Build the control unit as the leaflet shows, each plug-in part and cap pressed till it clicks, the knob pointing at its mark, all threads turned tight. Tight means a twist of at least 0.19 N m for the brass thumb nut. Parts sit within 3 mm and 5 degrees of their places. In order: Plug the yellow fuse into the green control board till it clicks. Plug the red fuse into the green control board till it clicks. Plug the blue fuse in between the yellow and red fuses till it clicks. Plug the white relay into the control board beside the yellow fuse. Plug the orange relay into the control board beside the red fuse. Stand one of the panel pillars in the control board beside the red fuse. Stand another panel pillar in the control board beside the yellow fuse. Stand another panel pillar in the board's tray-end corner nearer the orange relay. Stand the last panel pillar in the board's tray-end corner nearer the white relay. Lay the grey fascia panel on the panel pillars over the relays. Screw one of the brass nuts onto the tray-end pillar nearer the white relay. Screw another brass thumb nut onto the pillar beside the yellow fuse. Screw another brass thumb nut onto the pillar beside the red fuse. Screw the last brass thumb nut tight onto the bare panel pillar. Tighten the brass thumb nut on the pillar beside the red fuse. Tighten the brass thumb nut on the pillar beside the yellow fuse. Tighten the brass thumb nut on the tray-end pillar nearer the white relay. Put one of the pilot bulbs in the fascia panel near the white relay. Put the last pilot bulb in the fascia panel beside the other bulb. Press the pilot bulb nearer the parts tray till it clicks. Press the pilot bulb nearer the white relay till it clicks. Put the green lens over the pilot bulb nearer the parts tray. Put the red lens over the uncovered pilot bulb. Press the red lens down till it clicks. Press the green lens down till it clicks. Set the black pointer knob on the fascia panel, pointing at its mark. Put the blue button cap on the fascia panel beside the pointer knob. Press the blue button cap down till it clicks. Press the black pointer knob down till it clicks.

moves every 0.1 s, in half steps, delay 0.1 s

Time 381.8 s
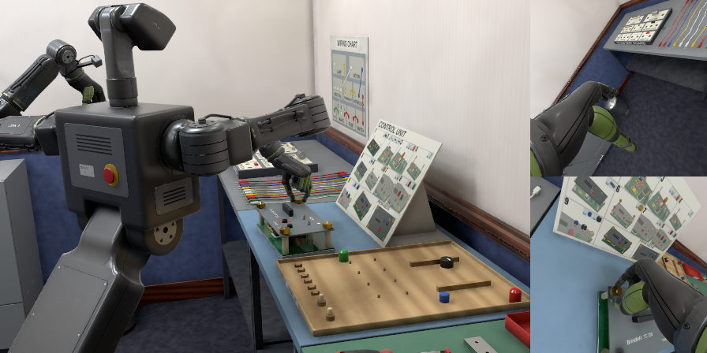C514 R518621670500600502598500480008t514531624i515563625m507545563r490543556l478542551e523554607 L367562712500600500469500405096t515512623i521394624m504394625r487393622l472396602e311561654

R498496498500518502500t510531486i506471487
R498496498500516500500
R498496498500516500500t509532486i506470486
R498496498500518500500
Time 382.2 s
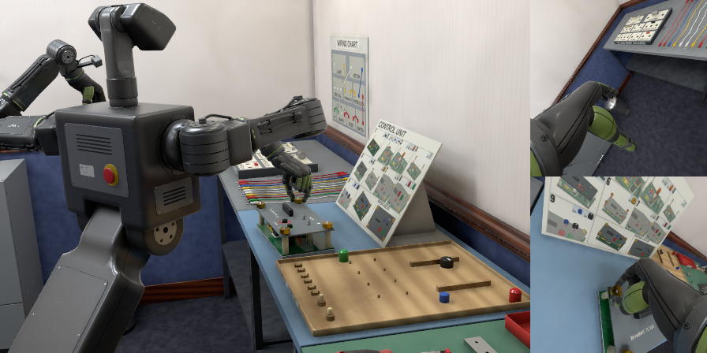C514 R518621670500600502595501468008t515531624i515563625m507545563r490543556l478542551e521555609 L367562712500600500469500405096t515512623i521394624m504394625r487393622l472396602e311561654

R498496498502518500500
R498496498502516500500
R498496498500516500500
R499496496500518500500
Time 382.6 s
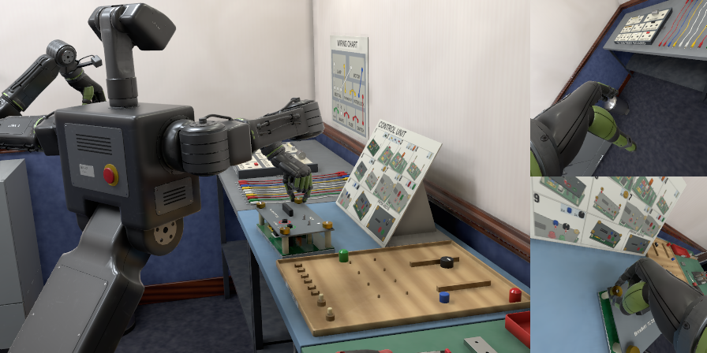C514 R518621670500600503590501457008t514531623i516563625m507545563r490543556l478542551e520556610 L367562712500600500469500405096t515512623i521394624m504394625r487393622l472396602e311561654

R499496496500514500500
R498496498500508500500t511531486
hold
Ri505471487
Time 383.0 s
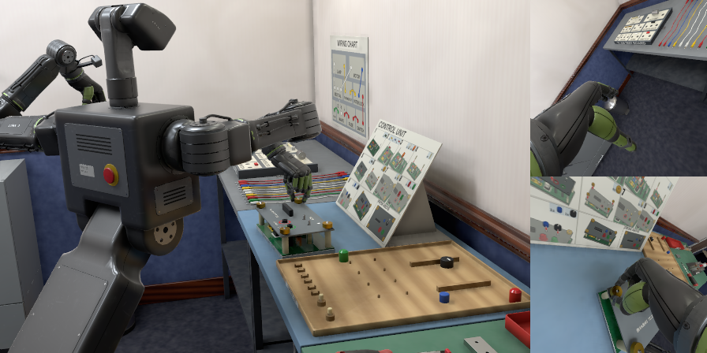C514 R518621670500600502586501449008t513531623i516563625m507545563r490543556l478542551e518557611 L367562712500600499469499405096t515512623i521394624m504394625r487393622l472396602e311561654

Rt511532486i505470486
R498496498500504500500
R498496498500510500500t511532485i505469485
R500496498500516502500t511533484i504468484
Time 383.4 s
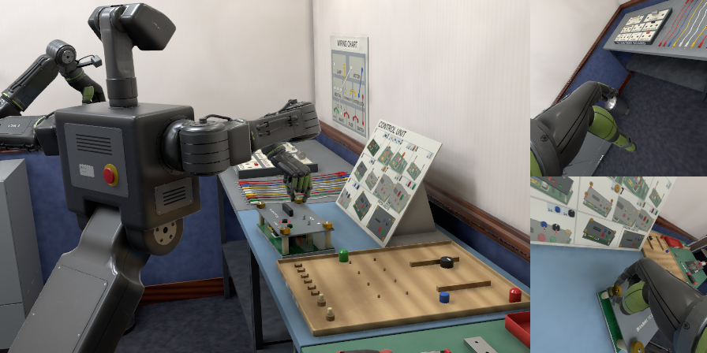C514 R517621670501600502585501447008t514531623i517563625m507545563r490543556l478542551e518557611 L367562712500600500469500405096t515512623i521394624m504394625r487393622l472396602e311561654

R500496498502518502500i505467484
R498496498502514500500i506468484
hold
Rt513533485i506469486
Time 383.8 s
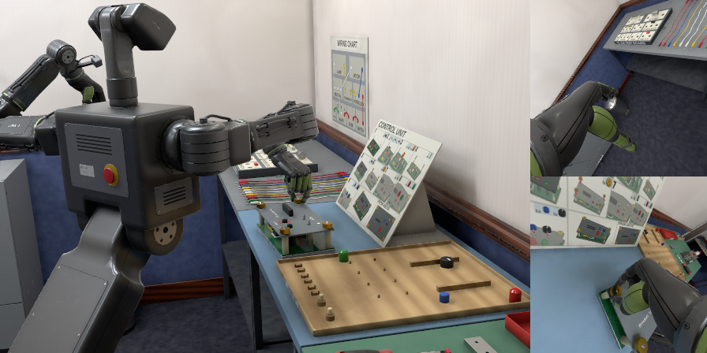C514 R518621670500600502579501439008t513531623i515563625m507545563r490543556l478542551e517559613 L367562712500600499469499405096t515512623i521394624m504394625r487393622l472396602e311561654

hold
Rt512532485i506470486
R498496498500504500500t512531486i506471487
R498496498500510500500
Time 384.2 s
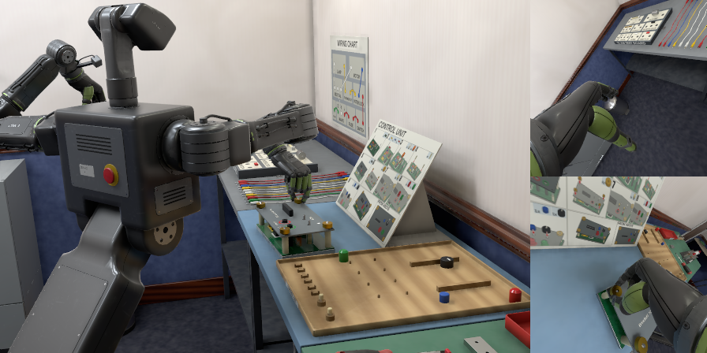C514 R518621670500600502579501439008t515531624i515563625m507545563r490543556l478542551e517559613 L367562712500600500469500405096t515512623i521394624m504394625r487393622l472396602e311561654

R498496498500512500500t511530487i505472488
R498496498500512500500
R498496498500510500500
Rt511530486i504470485
